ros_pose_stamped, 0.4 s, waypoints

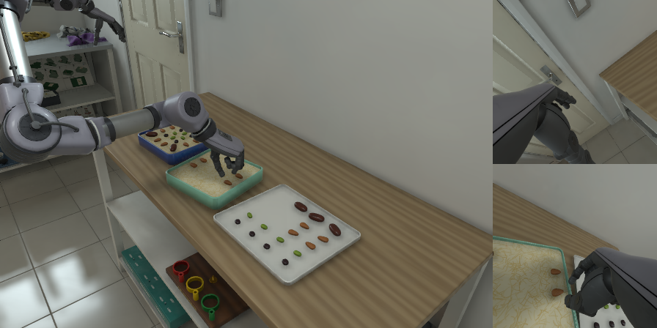R 413 -489 83, 0 1 -100, 91 -41 0, 8, tips 15 30 124, 22 63 126, 5 43 74, -11 40 66, -27 37 59. L 454 443 250, 0 0 -100, -100 0 0, 96, tips 15 12 123, 26 -105 124, 5 -106 125, -16 -106 122, -40 -102 103. Base. Camera -67 -1195 613, 52 68 -51, 80 -60 1
right_pose: {position: {x: 0.4127, y: -0.4889, z: 0.0834}, orientation: {x: -0.841, y: -0.541, z: -0.003, w: 0.002}}
right_gripper: {position: 0.0083}
right_thumb: {thumb_x: 0.0147, thumb_y: 0.0301, thumb_z: 0.1244}
right_index: {index_x: 0.0219, index_y: 0.0634, index_z: 0.1256}
right_middle: {middle_x: 0.0050, middle_y: 0.0434, middle_z: 0.0739}
right_ring: {ring_x: -0.0113, ring_y: 0.0401, ring_z: 0.0660}
right_little: {little_x: -0.0270, little_y: 0.0375, little_z: 0.0592}
left_pose: {position: {x: 0.4536, y: 0.4430, z: 0.2504}, orientation: {x: 0.706, y: -0.708, z: 0.001, w: 0.001}}
left_gripper: {position: 0.0960}
left_thumb: {thumb_x: 0.0150, thumb_y: 0.0120, thumb_z: 0.1231}
left_index: {index_x: 0.0259, index_y: -0.1054, index_z: 0.1244}
left_middle: {middle_x: 0.0050, middle_y: -0.1062, middle_z: 0.1253}
left_ring: {ring_x: -0.0161, ring_y: -0.1063, ring_z: 0.1217}
left_little: {little_x: -0.0397, little_y: -0.1020, little_z: 0.1032}
base: {forward: 0.0000, left: 0.0000, turn_left: 0.000}

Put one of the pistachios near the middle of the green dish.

right_pose: {position: {x: 0.4010, y: -0.6031, z: 0.0602}, orientation: {x: -0.896, y: -0.444, z: -0.002, w: -0.002}}
right_gripper: {position: 0.0093}
right_thumb: {thumb_x: 0.0146, thumb_y: 0.0302, thumb_z: 0.1244}
right_index: {index_x: 0.0215, index_y: 0.0632, index_z: 0.1257}
right_middle: {middle_x: 0.0050, middle_y: 0.0434, middle_z: 0.0734}
right_ring: {ring_x: -0.0114, ring_y: 0.0401, ring_z: 0.0655}
right_little: {little_x: -0.0270, little_y: 0.0375, little_z: 0.0586}
left_pose: {position: {x: 0.4539, y: 0.4430, z: 0.2507}, orientation: {x: 0.707, y: -0.708, z: 0.000, w: 0.000}}
